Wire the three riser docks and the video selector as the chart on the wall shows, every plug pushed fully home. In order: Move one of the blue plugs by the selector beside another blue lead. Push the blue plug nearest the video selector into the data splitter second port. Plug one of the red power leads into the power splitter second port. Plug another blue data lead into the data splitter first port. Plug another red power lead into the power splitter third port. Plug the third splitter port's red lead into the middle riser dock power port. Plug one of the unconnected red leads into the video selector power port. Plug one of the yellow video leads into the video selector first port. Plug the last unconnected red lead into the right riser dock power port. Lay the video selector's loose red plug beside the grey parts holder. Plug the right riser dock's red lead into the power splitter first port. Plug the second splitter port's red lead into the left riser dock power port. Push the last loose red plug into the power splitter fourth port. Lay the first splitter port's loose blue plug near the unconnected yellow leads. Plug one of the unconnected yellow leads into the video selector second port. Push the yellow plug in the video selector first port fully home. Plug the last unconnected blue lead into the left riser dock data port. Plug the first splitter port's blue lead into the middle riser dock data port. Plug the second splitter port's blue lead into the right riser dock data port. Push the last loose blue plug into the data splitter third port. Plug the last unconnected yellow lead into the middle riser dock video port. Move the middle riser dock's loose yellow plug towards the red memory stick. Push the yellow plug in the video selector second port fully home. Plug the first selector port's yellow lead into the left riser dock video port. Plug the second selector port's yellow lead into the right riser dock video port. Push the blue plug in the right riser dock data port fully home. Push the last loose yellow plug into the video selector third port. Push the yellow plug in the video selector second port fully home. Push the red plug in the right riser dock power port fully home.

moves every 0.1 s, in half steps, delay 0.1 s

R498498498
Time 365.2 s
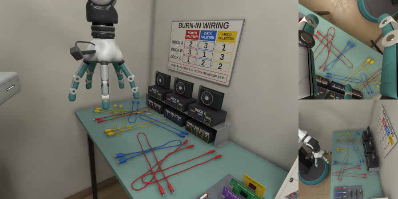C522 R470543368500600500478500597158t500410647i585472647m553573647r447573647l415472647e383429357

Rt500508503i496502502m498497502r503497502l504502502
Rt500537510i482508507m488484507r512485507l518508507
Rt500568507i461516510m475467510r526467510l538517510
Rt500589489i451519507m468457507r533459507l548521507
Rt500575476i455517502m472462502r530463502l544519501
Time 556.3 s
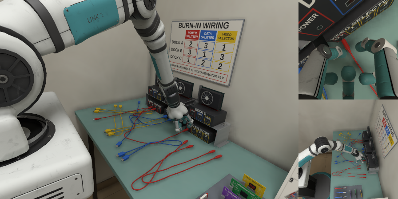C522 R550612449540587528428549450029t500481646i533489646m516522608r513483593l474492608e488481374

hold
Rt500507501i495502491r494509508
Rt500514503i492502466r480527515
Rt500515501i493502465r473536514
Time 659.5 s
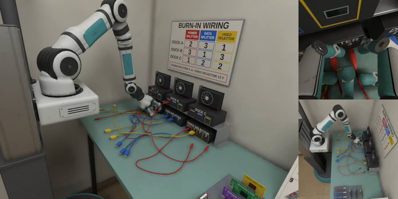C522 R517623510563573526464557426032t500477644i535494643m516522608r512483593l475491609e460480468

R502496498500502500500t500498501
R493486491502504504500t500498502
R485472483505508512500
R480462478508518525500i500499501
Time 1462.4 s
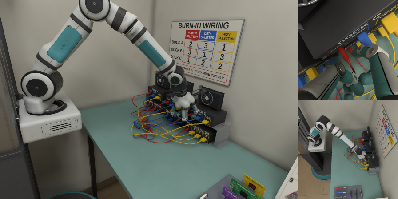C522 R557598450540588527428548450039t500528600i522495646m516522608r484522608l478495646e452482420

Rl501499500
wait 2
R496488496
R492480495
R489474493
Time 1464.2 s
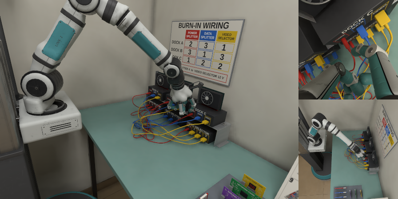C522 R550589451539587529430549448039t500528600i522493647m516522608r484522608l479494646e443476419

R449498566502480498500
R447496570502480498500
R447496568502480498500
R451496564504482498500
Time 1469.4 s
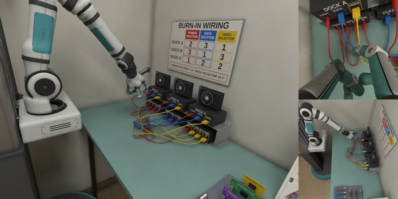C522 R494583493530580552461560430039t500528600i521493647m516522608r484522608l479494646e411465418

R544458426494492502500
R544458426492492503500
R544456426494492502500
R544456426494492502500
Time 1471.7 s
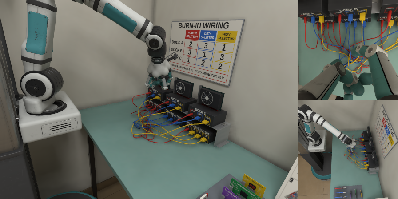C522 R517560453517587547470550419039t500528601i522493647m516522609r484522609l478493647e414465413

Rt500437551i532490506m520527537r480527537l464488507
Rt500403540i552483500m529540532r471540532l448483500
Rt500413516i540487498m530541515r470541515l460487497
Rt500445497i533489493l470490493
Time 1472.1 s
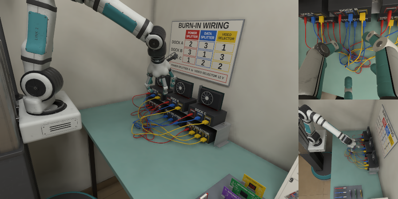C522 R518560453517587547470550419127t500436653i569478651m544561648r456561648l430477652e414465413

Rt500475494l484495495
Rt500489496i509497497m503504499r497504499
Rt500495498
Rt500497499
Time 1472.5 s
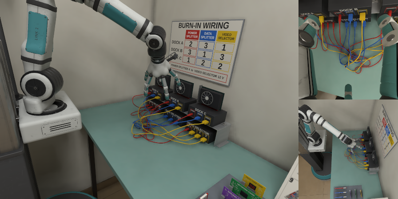C522 R517560453517587547470550419158t500410647i586472647m553573646r448573646l415472647e414465413

Rt500499500
hold
Rt500501500
hold
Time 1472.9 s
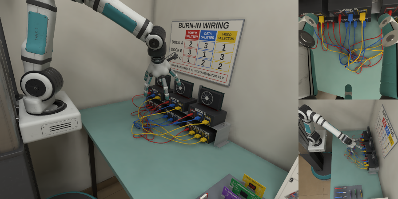C522 R517560453517587547470550419158t500410646i586472647m553573646r447573646l415472647e414465413

hold
hold
hold
hold
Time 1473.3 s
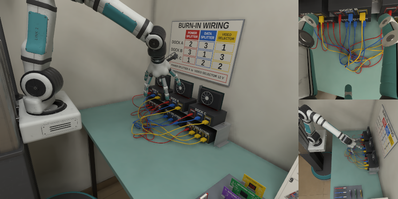C522 R517560453517587547470550419158t500410646i586472647m553573646r447573646l415472647e414465413

done
